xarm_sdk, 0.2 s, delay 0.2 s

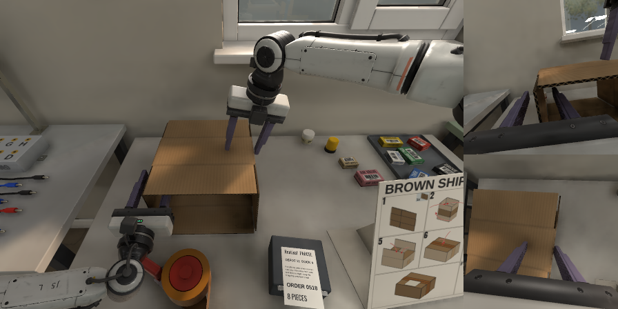R 591 -30 197, 13 19 -97, 0 -98 -19, 70. L 544 203 133, 100 2 0, 2 -100 0, 60. Base. Head 0 43. Camera 153 0 575, 73 0 -68, 0 -100 0
right.set_servo_cartesian([590.7, -30.3, 197.1, -169.0, -7.4, -1.6])
right.set_gripper_position(465)
left.set_servo_cartesian([544.4, 203.1, 132.9, 37.1, -89.9, 144.0])
left.set_gripper_position(399)
base.move(0.0, 0.0, 0.0)
head.move(-0.1, 42.9)

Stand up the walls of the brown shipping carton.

right.set_servo_cartesian([590.7, -30.2, 197.1, -169.0, -7.4, -1.6])
left.set_servo_cartesian([544.3, 203.3, 132.8, 24.4, -89.9, 156.7])
left.set_gripper_position(3)
base.move(-0.1, 0.0, 0.0)
